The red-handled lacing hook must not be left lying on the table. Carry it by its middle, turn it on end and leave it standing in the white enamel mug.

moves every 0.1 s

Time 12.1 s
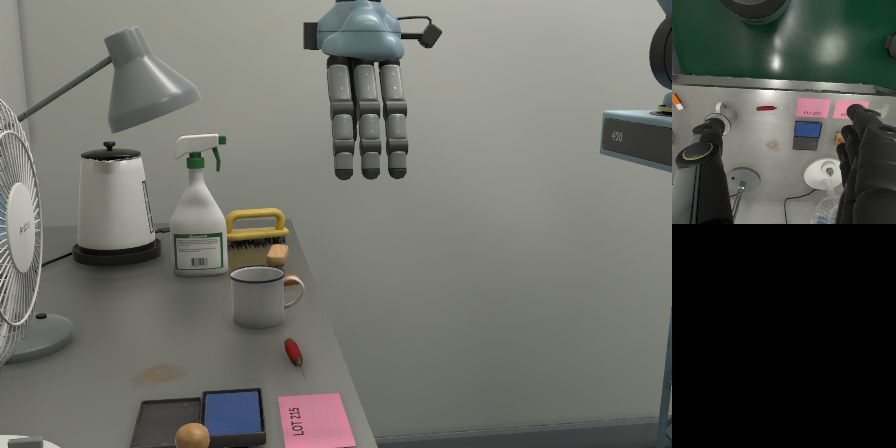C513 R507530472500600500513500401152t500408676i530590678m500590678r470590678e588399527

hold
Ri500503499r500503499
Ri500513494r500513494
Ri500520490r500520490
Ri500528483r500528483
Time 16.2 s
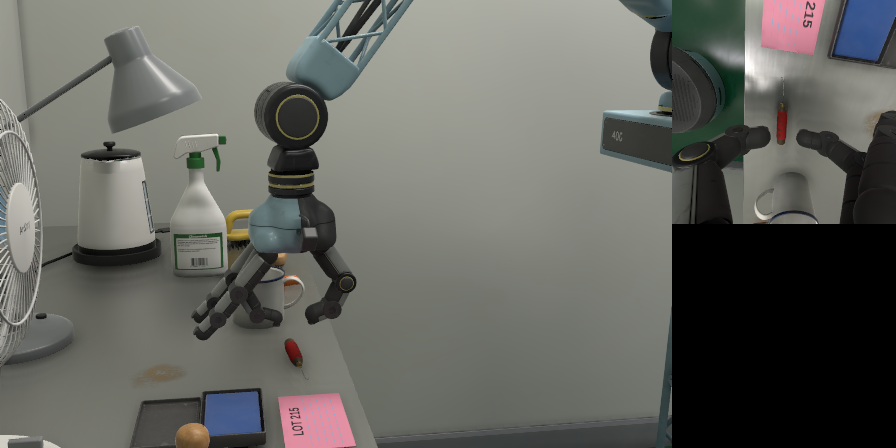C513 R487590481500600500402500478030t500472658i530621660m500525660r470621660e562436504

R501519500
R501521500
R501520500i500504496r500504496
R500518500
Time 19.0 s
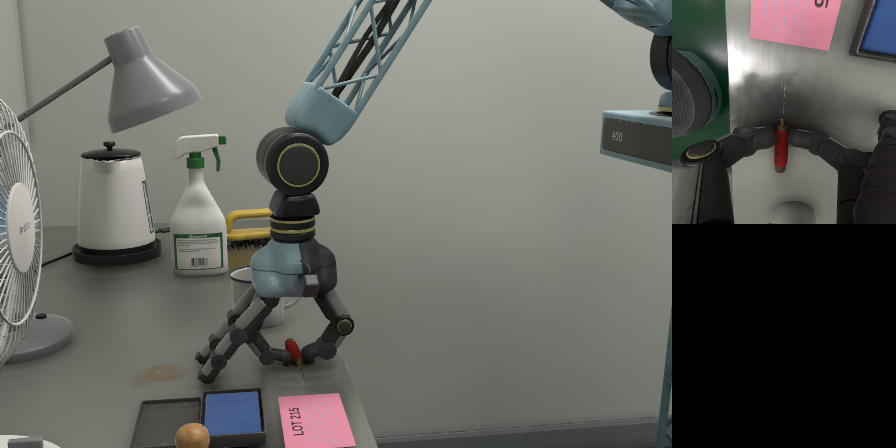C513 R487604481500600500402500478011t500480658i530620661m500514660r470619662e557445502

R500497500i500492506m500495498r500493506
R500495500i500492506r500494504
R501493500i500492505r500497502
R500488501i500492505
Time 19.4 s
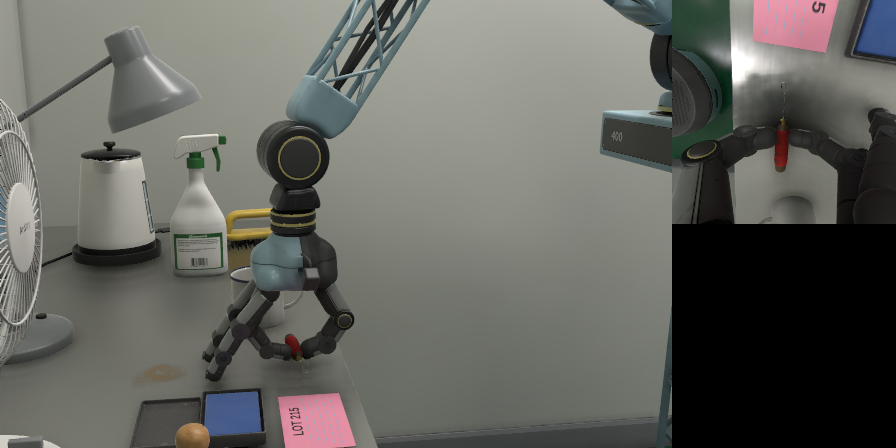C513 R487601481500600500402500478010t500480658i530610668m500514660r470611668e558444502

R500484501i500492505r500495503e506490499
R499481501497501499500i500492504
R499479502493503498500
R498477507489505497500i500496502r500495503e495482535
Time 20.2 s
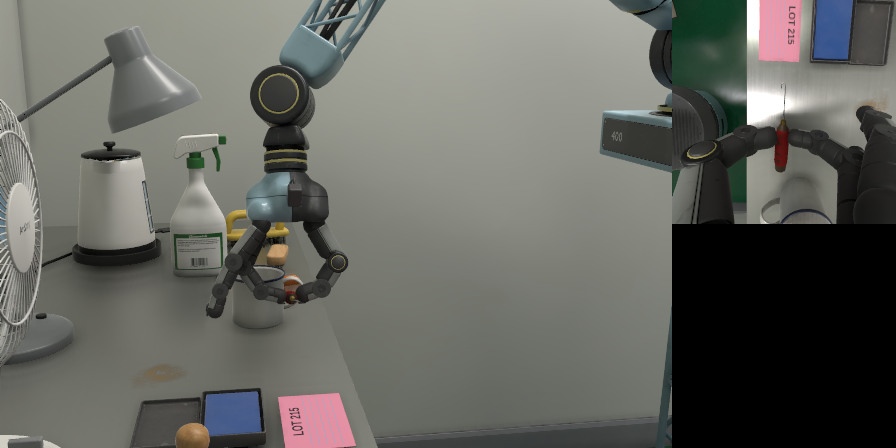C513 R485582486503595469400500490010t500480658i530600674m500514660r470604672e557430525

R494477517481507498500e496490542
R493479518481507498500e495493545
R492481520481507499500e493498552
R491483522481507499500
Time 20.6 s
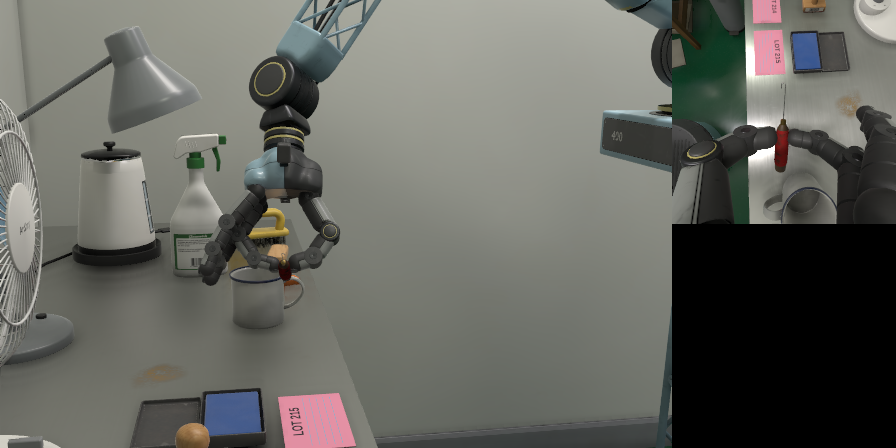C513 R482573493500584445400500500010t500480658i530600674m500514660r470603672e555427544

R491484523481507499500
R490485523481507500500
R491488524481507501500
R490490526480507501500
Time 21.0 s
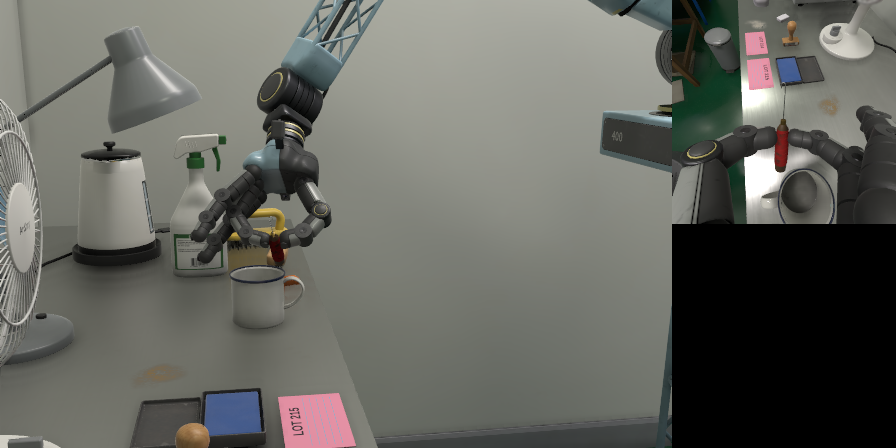C513 R478567502492567426401500510010t500480658i530600674m500514660r470603672e554430568

R489492527480507502500
R489494527481507503500
R490497527481507503500e497528550
R490500526481508503500e496533547
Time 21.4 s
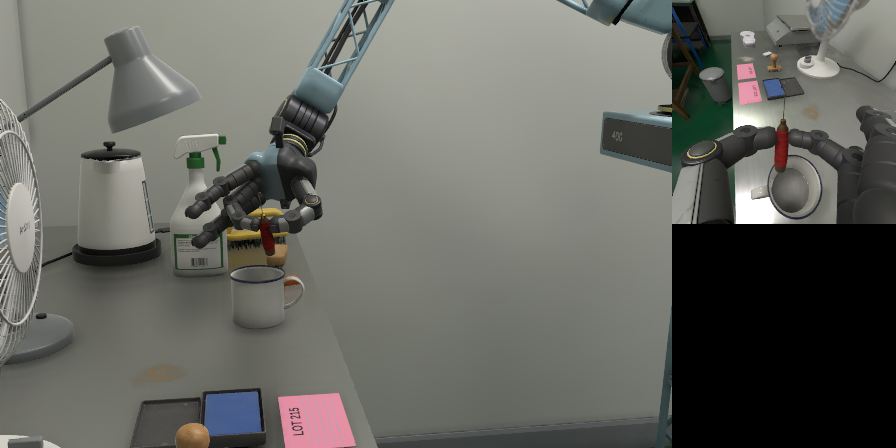C513 R474564514482544412402500520010t500480658i530600674m500514660r470603672e553439590

R490503523481508503500
R492504519482507504500
R495505515485505504500
R497505510490504503500
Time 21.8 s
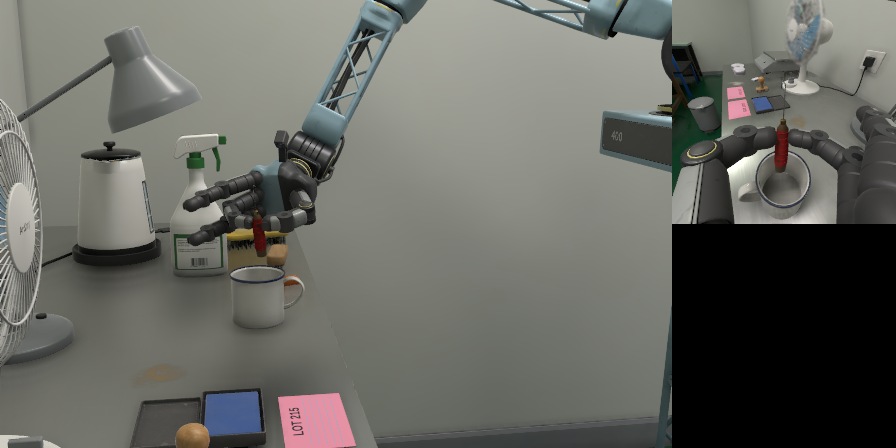C513 R471565521472522407404500529010t500480658i530600674m500514660r470603672e552454607

R498503504495502501500
hold
hold
hold
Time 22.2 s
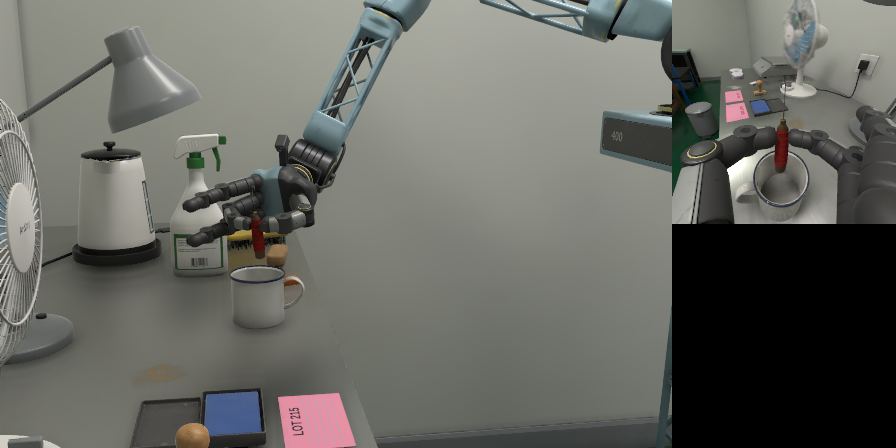C513 R470566522471519406405500530010t500480658i530600674m500514660r470603672e552457609

R498506497
R496514494
R497523495
R499527498
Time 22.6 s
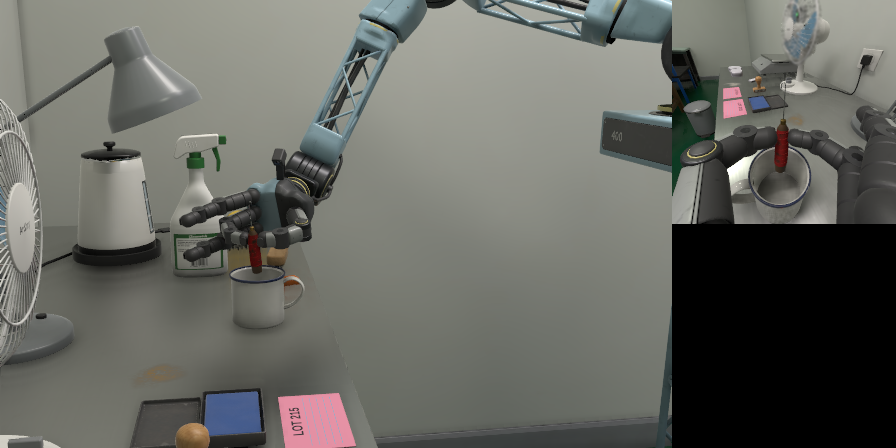C513 R469573520471519406405500530010t500480658i530600674m500514660r470603672e550462609

R500525500
R500521500
R500514500
R501509500t500502499m500496498r500499500
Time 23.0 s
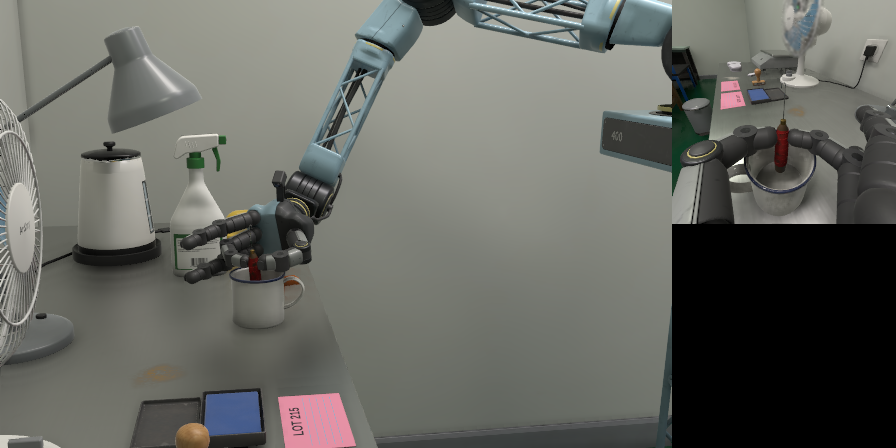C513 R469581520471519406405500530010t500480658i530600674m500514660r470603672e547470609

R500504500t500501500m500499500
R500502500t500499500m500501500r500501500
Rr500501500
Rt500499500
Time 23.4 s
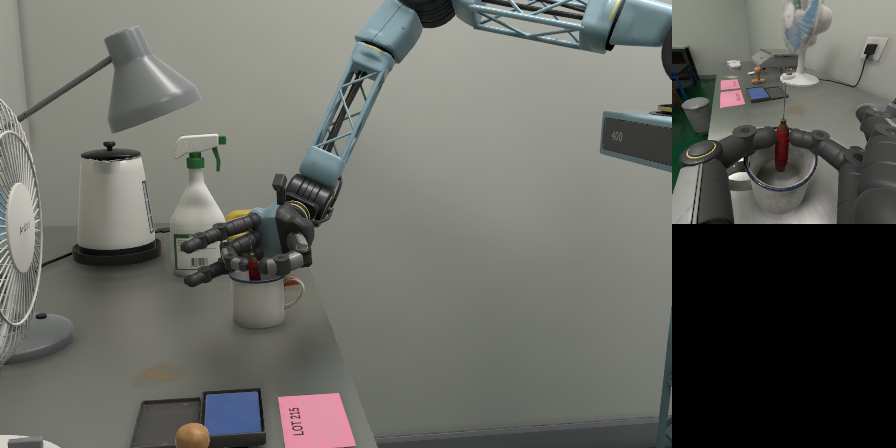C513 R469582520471519406405500530013t500479658i530600674m500516660r470604672e547472609

Rt500498500m500501500
Rt500496500m500503500
Rt500493500i500508496m500508500r500507496
Rt500491500i500515491m500511500r500513491
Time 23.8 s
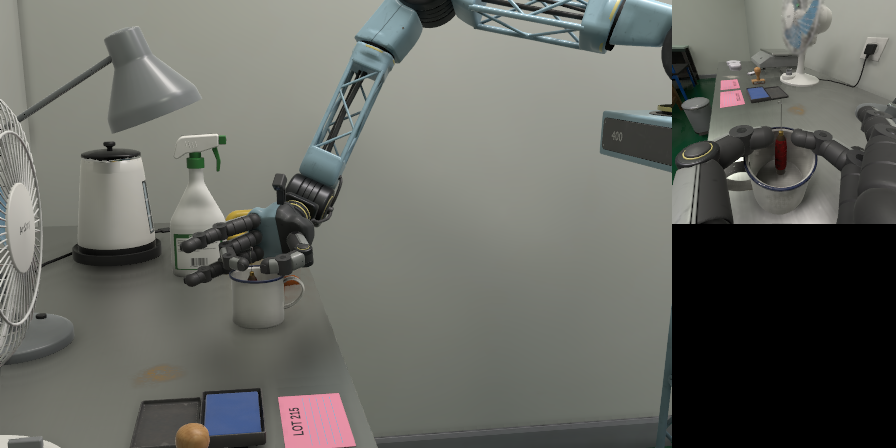C513 R469582520471519406405500530022t500475658i530604672m500520660r470608670e547471609

Rt500500499i500518488m500502500
Rt500499500i500515489m500502500r500507495
R501499501i500511492m500501500r500507494
R502498506t500495500i500507495m500505500
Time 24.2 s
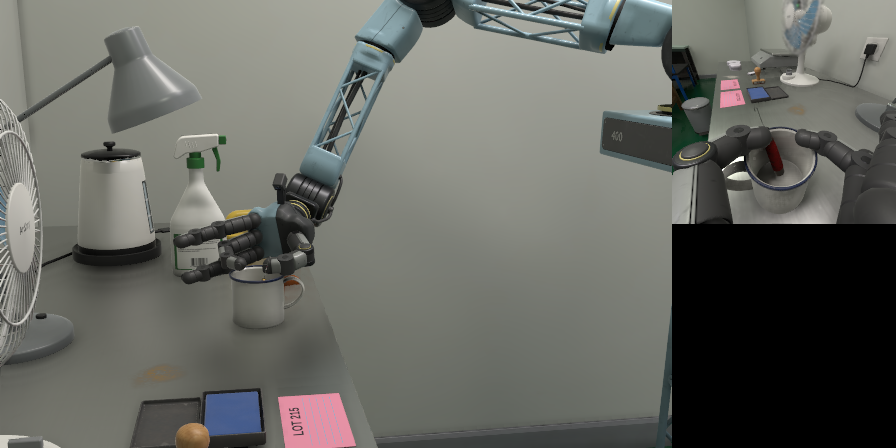C513 R469582520471519406405500530028t500473658i530622659m500524660r470614666e547471609

R504495513t500492501m500508500r500505496
R505490520t500489503i500501499m500510501r500506495e507488507
R507484523t500488508i500501499m500512506e509483508
R507476525t500488512m500512511e513477510
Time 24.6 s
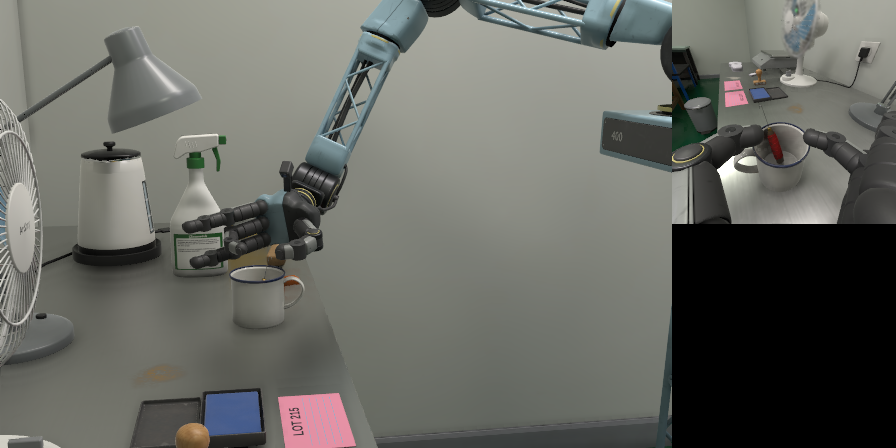C513 R472576529470519406405500530052t500461663i530623659m500536664r470615665e550466612

R507469526t500491512m500509511r500505496e515472510
R508467524t500496507m500506508e516471508
R507469521t500498503m500502504r500505496e515473506
R505476516t500498502r500505496
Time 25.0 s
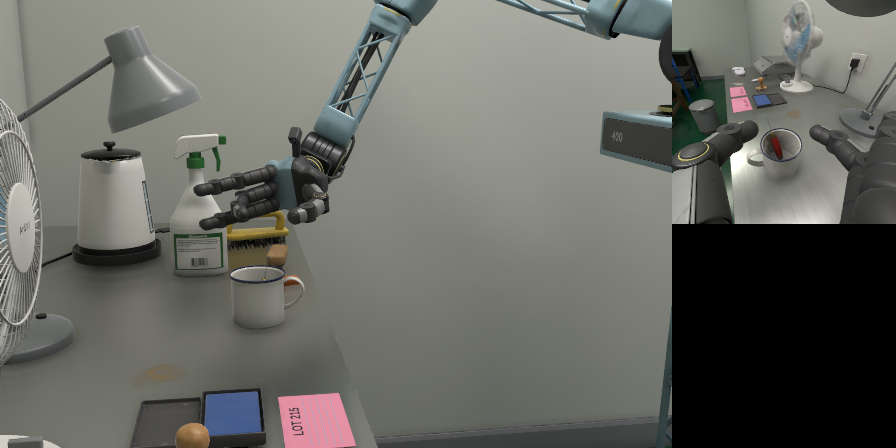C513 R475563539470520407405500530067t500454673i530623659m500544674r470620661e557454616

R502483512t500499500r500505495
R501492505t500502498
Rt500503498r500504496
Rt500501499r500503497
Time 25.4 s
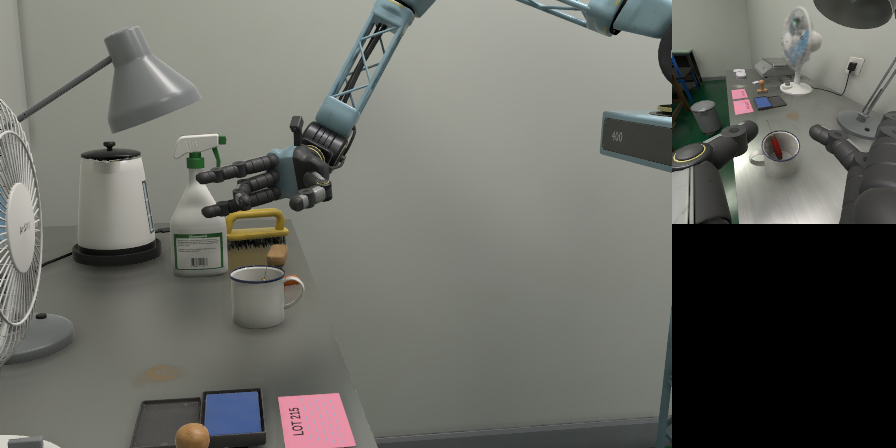C513 R475560541471520406405500530066t500454672i530623659m500544674r470620661e559450617

Rr500503497
hold
Rr500503497
Rr500503497
Rr500503497
Rr500503497
Rr500503497
Rr500504496
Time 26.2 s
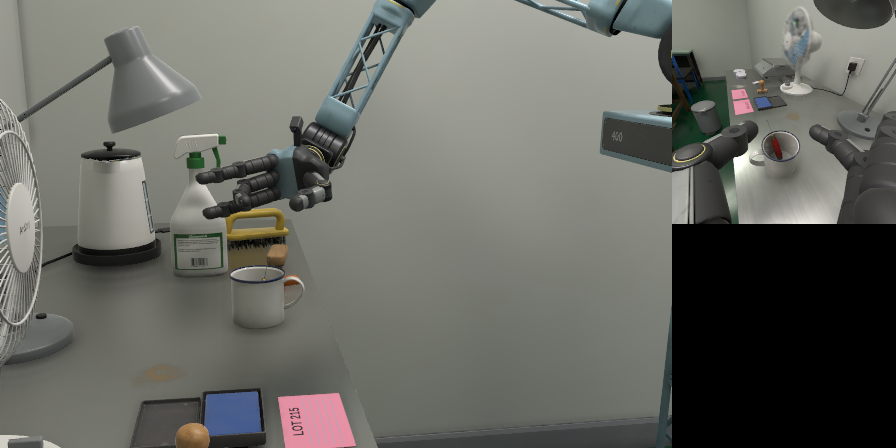C513 R475560541471519406405500530067t500454672i530623659m500544674r470615665e559451617

hold
Rr500506495
hold
hold
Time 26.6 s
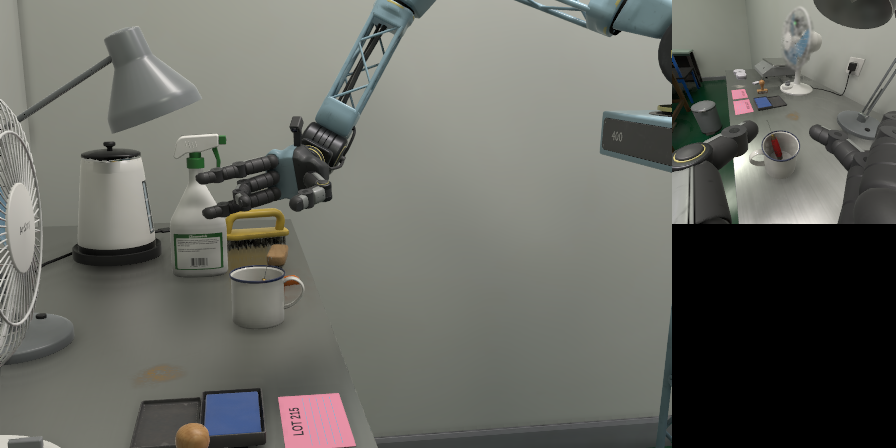C513 R475560541471519406405500530067t500454672i530623659m500544674r470618663e559451617

Rr500505496
Rr500505496
Rr500505496
Rr500504496
Rr500503497
done
